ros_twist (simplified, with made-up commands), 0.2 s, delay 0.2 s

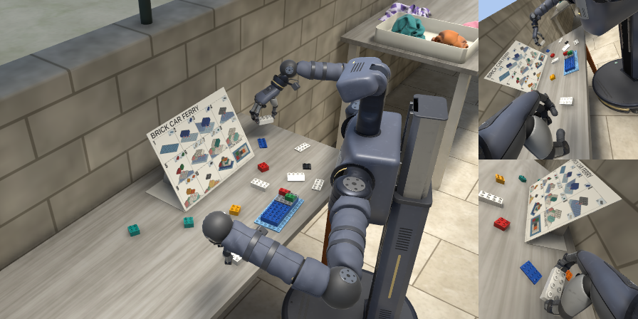R 456 -428 93, 0 0 -100, 79 61 0, 57, tips 15 11 125, 24 83 125, 6 83 125, -10 40 59, -21 40 53. L 359 420 162, 0 0 -100, -17 99 0, 15, tips 17 -26 107, 17 -68 108, 6 -44 74, -10 -40 66, -21 -39 60. Base. Camera 71 1384 1177, 22 -79 -57, -96 -26 0

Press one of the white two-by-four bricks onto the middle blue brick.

right_twist: {linear: {x: -0.109, y: 0.217, z: 0.022}, angular: {x: 0.00, y: 0.01, z: 1.23}}
right_gripper: {position: 0.042}
right_thumb: {thumb_x: 0.001, thumb_y: -0.010, thumb_z: 0.000}
right_index: {index_x: -0.001, index_y: 0.006, index_z: 0.000}
right_middle: {middle_x: -0.002, middle_y: 0.006, middle_z: 0.001}
right_ring: {ring_x: 0.002, ring_y: 0.003, ring_z: -0.007}
right_little: {little_x: 0.000, little_y: 0.000, little_z: 0.000}
left_twist: {linear: {x: 0.000, y: 0.000, z: 0.000}, angular: {x: 0.00, y: 0.00, z: 0.00}}
left_gripper: {position: 0.015}
left_thumb: {thumb_x: 0.000, thumb_y: 0.000, thumb_z: 0.000}
left_index: {index_x: 0.000, index_y: 0.000, index_z: 0.000}
left_middle: {middle_x: 0.000, middle_y: 0.000, middle_z: 0.000}
left_ring: {ring_x: 0.000, ring_y: 0.000, ring_z: 0.000}
left_little: {little_x: 0.000, little_y: 0.000, little_z: 0.000}
cmd_vel: {linear: {x: 0.000, y: 0.000}, angular: {z: 0.00}}
